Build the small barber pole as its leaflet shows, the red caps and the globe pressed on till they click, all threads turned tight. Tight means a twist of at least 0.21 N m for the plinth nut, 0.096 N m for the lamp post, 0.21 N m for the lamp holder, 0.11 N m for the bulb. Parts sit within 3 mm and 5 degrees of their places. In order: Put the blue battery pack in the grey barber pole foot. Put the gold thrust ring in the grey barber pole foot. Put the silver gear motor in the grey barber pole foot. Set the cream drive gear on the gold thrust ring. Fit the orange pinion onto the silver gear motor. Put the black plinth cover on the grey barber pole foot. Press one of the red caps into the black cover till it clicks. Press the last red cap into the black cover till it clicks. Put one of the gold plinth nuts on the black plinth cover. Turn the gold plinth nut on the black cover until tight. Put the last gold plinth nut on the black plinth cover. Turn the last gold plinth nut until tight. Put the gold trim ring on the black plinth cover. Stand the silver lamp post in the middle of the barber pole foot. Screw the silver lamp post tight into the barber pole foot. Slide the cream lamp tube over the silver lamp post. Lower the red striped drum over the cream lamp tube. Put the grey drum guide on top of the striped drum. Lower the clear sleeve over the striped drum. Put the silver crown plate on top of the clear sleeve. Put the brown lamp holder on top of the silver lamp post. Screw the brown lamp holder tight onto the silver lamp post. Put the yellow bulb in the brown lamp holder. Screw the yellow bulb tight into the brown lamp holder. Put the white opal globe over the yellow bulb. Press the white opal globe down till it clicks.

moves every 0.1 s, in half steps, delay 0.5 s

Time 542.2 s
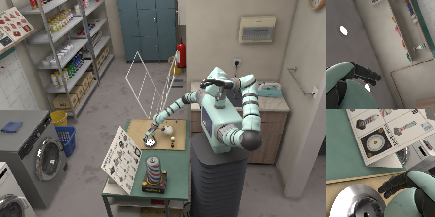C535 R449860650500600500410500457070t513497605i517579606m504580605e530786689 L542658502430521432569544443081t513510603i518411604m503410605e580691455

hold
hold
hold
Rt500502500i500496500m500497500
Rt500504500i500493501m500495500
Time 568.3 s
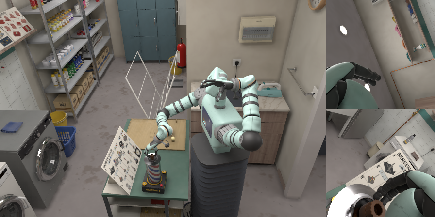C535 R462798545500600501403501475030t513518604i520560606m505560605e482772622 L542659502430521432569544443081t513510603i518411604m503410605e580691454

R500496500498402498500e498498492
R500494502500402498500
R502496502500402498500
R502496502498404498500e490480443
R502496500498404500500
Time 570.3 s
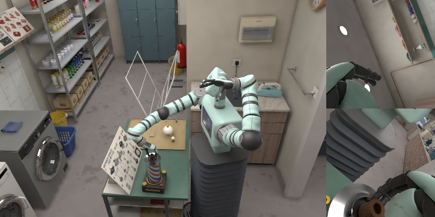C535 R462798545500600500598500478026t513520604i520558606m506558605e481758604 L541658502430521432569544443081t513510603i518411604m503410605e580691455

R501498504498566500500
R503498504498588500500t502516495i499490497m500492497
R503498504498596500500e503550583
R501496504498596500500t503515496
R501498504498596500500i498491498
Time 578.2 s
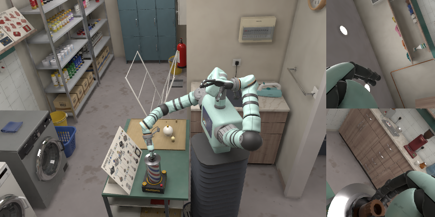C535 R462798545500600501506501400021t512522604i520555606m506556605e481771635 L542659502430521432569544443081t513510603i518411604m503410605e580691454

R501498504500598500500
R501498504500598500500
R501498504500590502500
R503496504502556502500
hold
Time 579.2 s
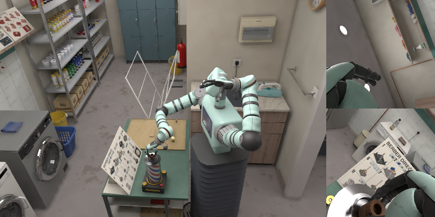C535 R462798545500600500400500507021t513522604i520555606m505556605e480765618 L542659501430521432569544443081t513510603i518411604m503410605e580691455

Rt500499500i500501500m500501500
Rt500498500i500502500m500502500
Rt500498500i500502500m500502500
R502498502t500497500i500502500m500502500
Rt500498500m500501500
Rt500499500i499503500
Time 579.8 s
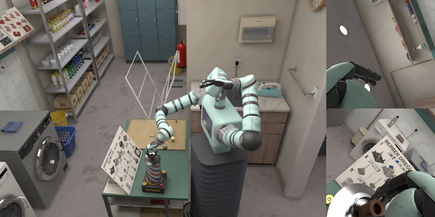C535 R462798545500600500400500508024t513521604i521556606m505557605e480764617 L542658502430521432569544443081t513510603i518411604m503410605e580691455

R501496504500496500500i499502500m500501500
R501496504498486500500
R503498504498454500500
R503498504500422500500
R501498504500406500500
R501498504500402500500
R501496504498402500500
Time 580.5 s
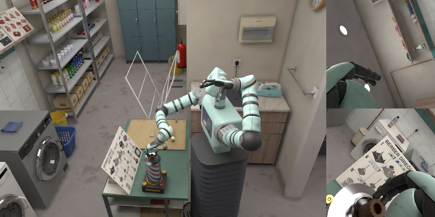C535 R462798545500600501400500507030t513518604i520560606m505559605e480764617 L542659502430521432569544443081t513510603i518411604m503410605e580691454

R500496502498400500500
R500496502498400500500e505506525
R500498502500402498500
R500498502500402498500
R500496502498402498500e495496466
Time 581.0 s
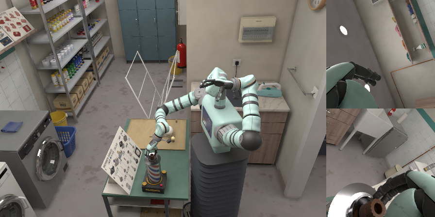C535 R462799545500600501418501442030t513518604i520561606m505560605e481770631 L542658502430521432569544443081t513510603i518411604m503410605e580691455

R502496502500402498500
R502496500500404500500
R502494500500404500500
R504496501500402500500
R504496501502402500500
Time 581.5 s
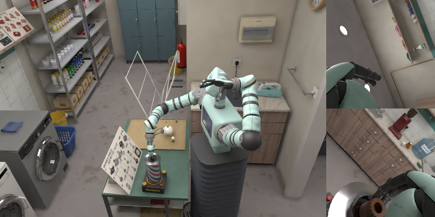C535 R462799545499600501498501400030t513518604i520561606m505560605e481770636 L542658502430521432569544443081t513510603i518411604m503410605e580691454

R502496502502410500500
R502496502500444502500
R502496502500480502500
R501496506
hold
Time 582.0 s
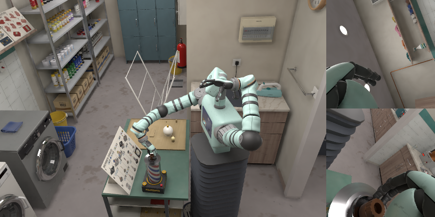C535 R462799545500600499579500439030t513518604i520561606m505560605e479764618 L541658502430521432569544443081t513510603i518411604m503410605e580691455

hold
hold
Rt500505500i500494500m500496500
hold
R502498502502502500500i500494499m500496500
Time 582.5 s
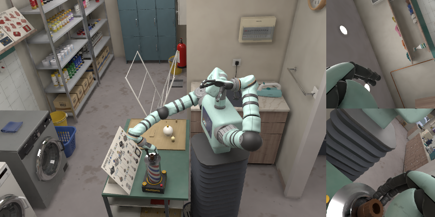C535 R462798545500600499598500478030t513518604i520561606m505560605e481758605 L542659502430521432569544443081t513510603i518411604m503410605e580691455

R502498502502504500500t499500500i500496499m500496500
R503496504500508500500i500499500m500495500
R501496504498518500500m500498500
R500498502500550502500t501508498i499497499m500499499
R500498502500580502500t502513497i499494498m500496498
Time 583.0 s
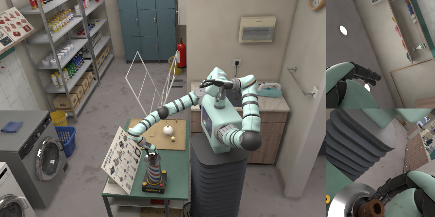C535 R462798545500600500598500478024t513520604i520557606m505558605e481758605 L541659502430521432569544443081t513510603i518411604m503410605e580691454

R501498504498594500500t503518495i499491497m500494497
R501498506498596500500e505544585
R503498504498596500500m500493498
R502498502498598500500i498491498
R503498504498598500500
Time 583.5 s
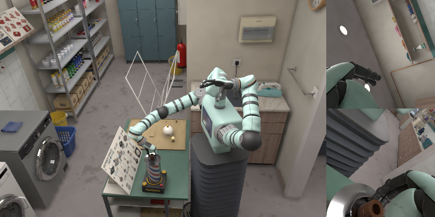C535 R462798545499600501591501459023t512520604i520556606m505555605e480760611 L542658502430521432569544443081t513510603i518411604m503410605e580691455

R503498504498596500500e505506542
R502498502498596500500
R502498502498596500500e500500502
R502498502498596500500
R502498502498596502500
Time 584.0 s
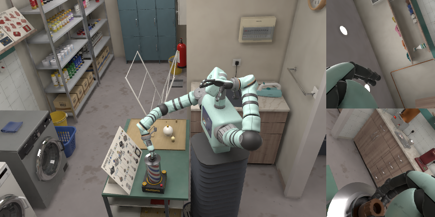C535 R462799545499600502524502403020t512522604i521555605m505555605e480769632 L541658502430521432569544443081t513510603i518411604m503410605e580691454

R502498502500598502500
R504498499500598500500
R502498500500598502500
R502498502502590502500
R502496502502556502500
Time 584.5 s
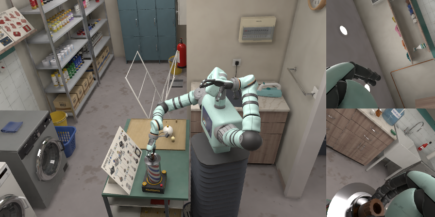C535 R462799545501600501438501422020t513522604i521556606m505555605e481769636 L541658502430521432569544443081t513510603i518411604m503410605e580691454

R502496500500520502500
R500498502500504502500t504515496i498490497m499493497
hold
Rt504512497i499493498m500494498
Rt500504499i500498499m501499499
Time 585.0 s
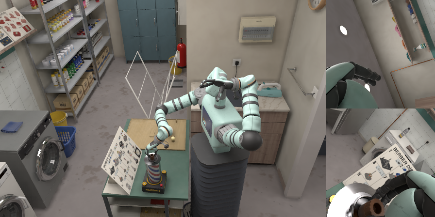C535 R462799545501600500400501500020t512522604i521556606m505555605e479764620 L542659502430521432569544443081t513510603i518411604m503410605e580691454

Rt498500500i500501500m501501501
Rt499499500i500501500m500502500
Rt499499500i500502500m500502500
Rt500498500i500503500m500503500
Rt500497500i500503500m500504500
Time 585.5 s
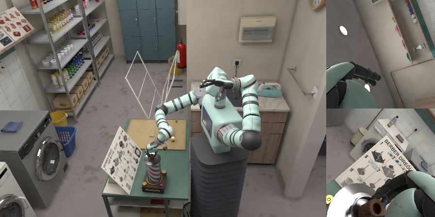C535 R462799545499600500400499509020t513522604i520555606m505555605e479762617 L542658502430521432569544443081t513510603i518411604m503410605e580691454

Rm500503500
R503496504t500499500i500502500
R503496504500496500500
R503496504500486500500t501501500i499501500
R503498504500454500500i499500500
R501498504500420498500
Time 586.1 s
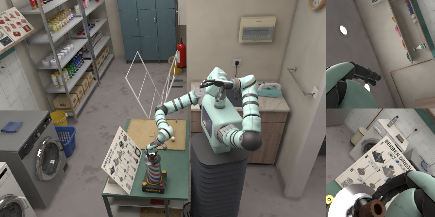C535 R462799545499600500400499509028t512518604i521559606m505559605e479762617 L542659502430521432569544443081t513510603i518411604m503410605e580691454

R501498504500406498500
R501496504498402500500
R501496504498402500500
R501496504498402500500
R500496502498402500500e503506526
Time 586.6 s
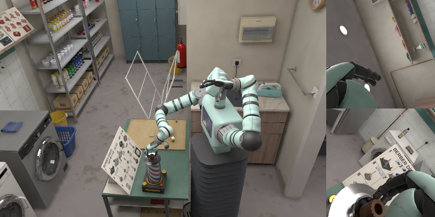C535 R462799545500600501401500484030t513518604i520561606m505560605e479765621 L542659501430521432569544443081t513510603i518411604m503410605e580691454

R500496500498402498500
R500496500500402498500
R500496502500402498500e497496464
R502496502500402498500
R502496500500402498500
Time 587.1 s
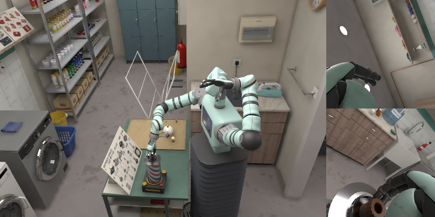C535 R462799545499600501453501412029t513519604i520561606m505560605e481769637 L542658502430521432569544443081t513510603i518411604m503410605e580691454

R502496500500402500500
R502496502500404500500
R504496501500404500500
R502496502500410500500
R502496502502444502500
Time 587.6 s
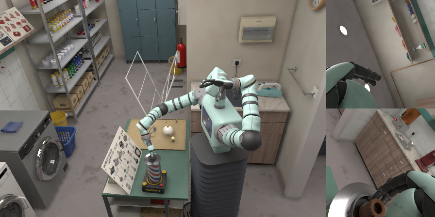C535 R462799545500600501543501410029t513519604i520561606m505560605e480768631 L541658502430521432569544443081t513510603i518411604m503410605e580691454

R503496504503480504500
hold
hold
R501498504
hold
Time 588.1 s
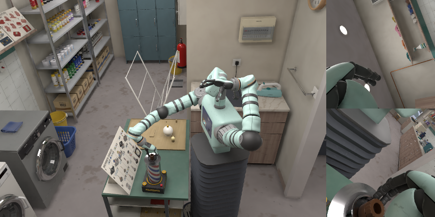C535 R462799545501600499597499474029t513519604i520561606m505561605e480759608 L541658502430521432569544443081t513510603i518411604m503410605e580691454

Rt500504500i500494500m500495500
hold
Rt500504500i500494500m500495500
R503496504500504498500t500499500i500499500m500495500
R501496504500508498500t500501500i500498500m500499500
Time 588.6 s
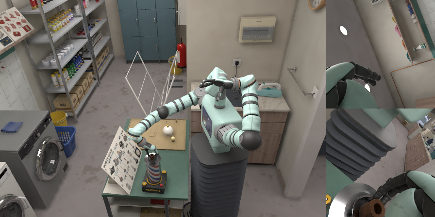C535 R462799545499600500598501478029t513519604i520561606m505560605e481757605 L541658502430521432569544443081t513510603i518411604m503410605e580691455

R501498504500510500500t500508499i500495499m500497499
R501498504500530502500t501515497i499492498m500495498
R500498502500566500500t502518495i499490497m500492497
R501498504498590500500
R501496504498596500500t503518495i498489497m499491497
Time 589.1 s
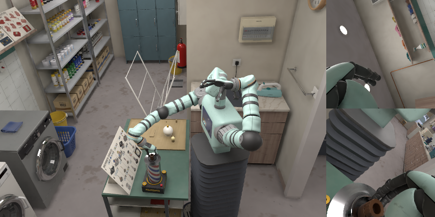C535 R462799545500600500597500476024t513519605i520556606m505555606e481757605 L542658502430521432569544443081t513510603i518411604m503410605e580691454

R503496504498596500500
R503498504498596500500e507528574
R502498502498598500500
R502496502498598500500
R503498504498596500500e505502532
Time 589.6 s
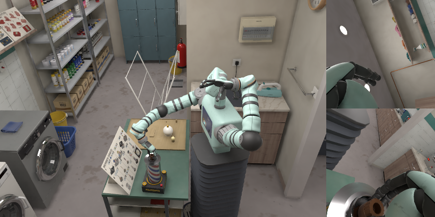C535 R462799545499600501571501430021t512522604i521555606m506555605e479763618 L541658502430521432569544443081t513510603i518411604m503410605e580691455

R503498504498596500500
R502498502498596500500
R504498501498598500500
R504496501500598502500
R504498501500596502500t505518495e495492438
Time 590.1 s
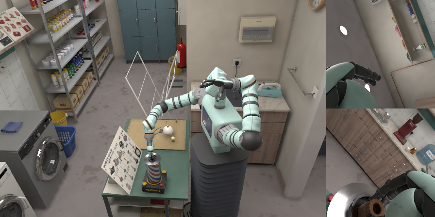C535 R462799545500600501488501401020t512522605i520555606m505555605e480767636 L542658502430521432569544443081t513510603i518411604m503410605e580691454

R504498499500596502500
R502496500500598502500
R502496500500576502500
R502496500502536502500
hold
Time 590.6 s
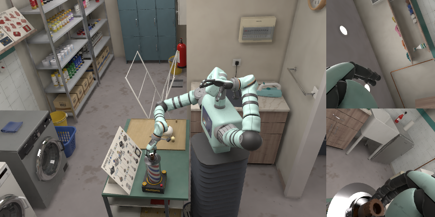C535 R462799545501600500414501449020t511522605i520555606m505555606e479765633 L541659502430521432569544443081t513510603i518411604m503410605e580691454

hold
Rt503514497i499492498m500494498
Rt501505499i500497499m500498499
Rt500499500i500501500m500501500
Rt500499500m500501500
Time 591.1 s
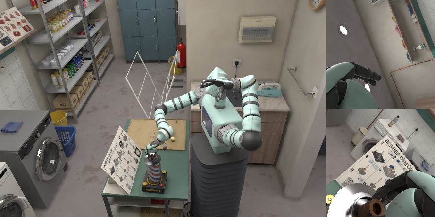C535 R462799545500600500400500509021t512522605i520555606m505555606e478760618 L542658502430521432569544443081t513510603i518411604m503410605e580691454

Rt500498500i500502500m500502500
R502498502t500498500i500503500m500502500
Rt501496500i500504500m500504500
hold
Rt500499500i500503500
R503496504t500501500i500501500
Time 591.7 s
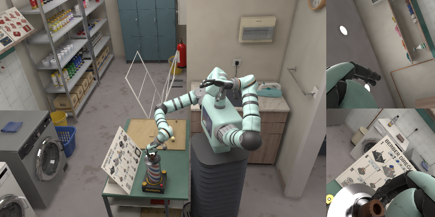C535 R462799545500600500400500509024t512520605i520556606m505556606e478760617 L542658502430521432569544443081t513510603i518411604m503410605e580691454

Ri500500499
R501496504500496500500m501500499
R501496504500486500500t500501500
R503498504500454500500
R502498502500420500500
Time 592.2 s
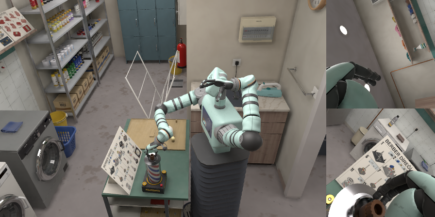C535 R462799545500600500400500509032t512516605i520561606m505560606e478760617 L542659502430521432569544443081t513510603i518411604m503410605e580691454

R501498504498406500500
R501496506498402500500
R501496504498402500500
R500496502498402498500
R500496500498402498500
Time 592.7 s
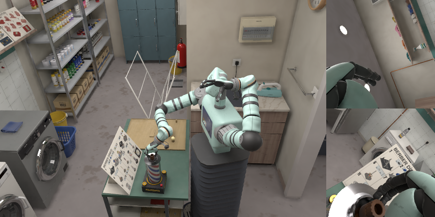C535 R462799545500600501401501484030t513518605i520561605m506560605e479763621 L542659501430521432569544443081t513510603i518411604m503410605e580691454

R500496500498402498500
R500496502500402498500e499502486
R502496502500402498500
R502498500498402498500
R502496500498402500500
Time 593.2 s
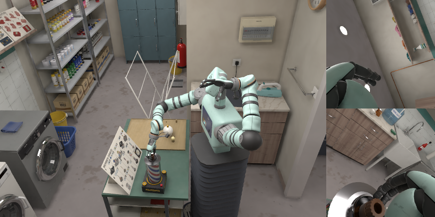C535 R462799545500600501453501411030t513518605i520561605m506560605e480767637 L542658502430521432569544443081t513510603i518411604m503410605e580691454

R502496502500402500500
R502496502500404500500
R504496499500404500500
R504496501502410502500
R502496502502442502500
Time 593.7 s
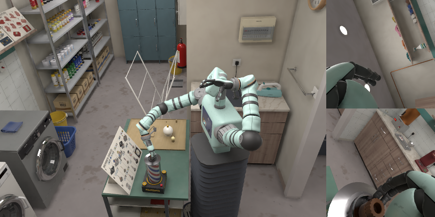C535 R462799545500600500543500410030t513518605i520561605m506560605e479767631 L541658502430521432569544443081t513510603i518411604m503410605e580691454

hold
hold
hold
hold
hold
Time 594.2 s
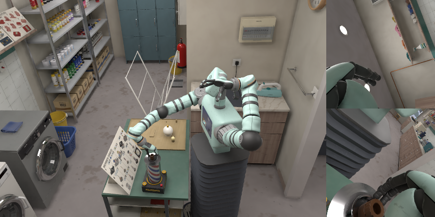C535 R462799544501600499597499474030t513518605i520561605m506560605e480758608 L541658502430521432569544443081t513510603i518411604m503410605e580691454

Rt500507499i500496500m500496500
hold
Ri500496500m500496500
R503496504500504500500t500499500i500496500m500496500
R503496505500510500500t500502500i500499500m500499500
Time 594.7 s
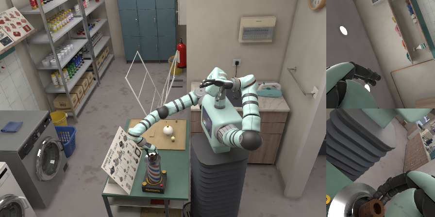C535 R462799545500600500597500478030t513518605i520561605m506560605e481757605 L541658502430521432569544443081t513510603i518411604m503410605e580691455

R501496504498518500500t501509498i499497499m500497499
R501498504498548500500t502516496i499495499m499495498
R503498504500580500500t502517495i499493498m499493497
R503498504500594500500t502517495i499492498m499492497
R503496504498596500500
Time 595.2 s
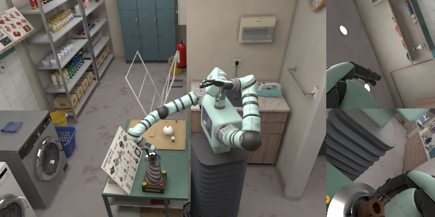C535 R462799545500600501597500475024t513520605i520557605m506556605e481757605 L541659502430521432569544443081t513510603i518411604m503410605e580691455

R503496504498596500500e506530578
R502498502498596500500
R502498500498596500500
R502498502498596500500
R502498502498596500500e501496522
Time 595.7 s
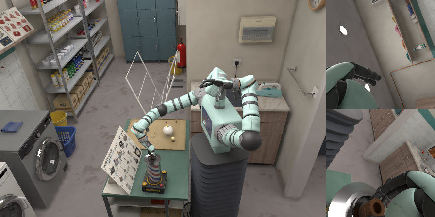C535 R462799545499600501564501424020t512523604i521556605m505556605e479763621 L541658502430521432569544443081t513510603i518411604m503410605e580691455

R502496502498596500500
R502498500498596500500
R502498500500596500500
R502496502500596500500e494492444
R502496500500598502500
